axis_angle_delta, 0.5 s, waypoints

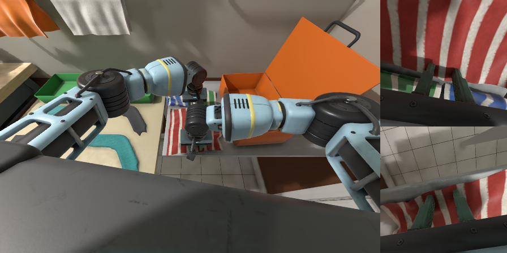R 400 24 794, 1 -1 -100, -18 98 -1, 35. L 615 61 794, 0 0 -100, -18 98 0, 33. Base. Head 9 57. Camera 181 11 1302, 53 9 -84, 16 -99 0

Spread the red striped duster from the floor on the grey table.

right position: 0.0 0.0 -0.4; rotation: -0.06 0.02 1.00 0.5; gripper: 2.6
left position: 0.0 0.0 -0.4; gripper: 3.0
base: -0.1 0.0 0.0
head: 0.0 -0.1
